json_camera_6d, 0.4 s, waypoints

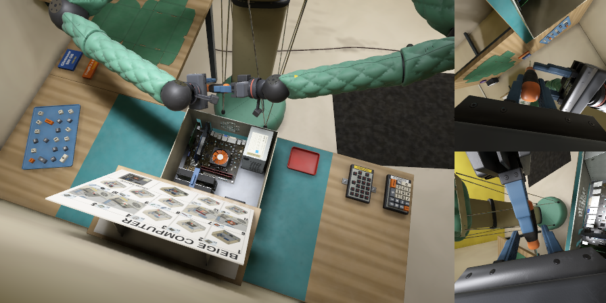R -52 -221 1004, 46 -29 84, 4 95 30, 46. L -25 -221 1001, -86 -11 49, -50 29 -82, 29. Base. Camera 1138, -1 -36 -93
{"right": {"position": [-0.052, -0.221, 1.004], "rotation": [0.889, 0.099, -0.448, 0.044, 0.953, 0.299], "gripper": 0.046}, "left": {"position": [-0.025, -0.221, 1.001], "rotation": [0.047, 0.951, 0.306, -0.500, 0.287, -0.817], "gripper": 0.029}, "base": [0.000, 0.000, 0.000]}

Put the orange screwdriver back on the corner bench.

{"right": {"position": [-0.050, -0.222, 1.011], "rotation": [0.889, 0.100, -0.447, 0.043, 0.953, 0.299], "gripper": 0.006}, "left": {"position": [-0.025, -0.221, 1.001], "rotation": [0.046, 0.951, 0.307, -0.499, 0.288, -0.818], "gripper": 0.000}, "base": [0.000, 0.000, 0.000]}
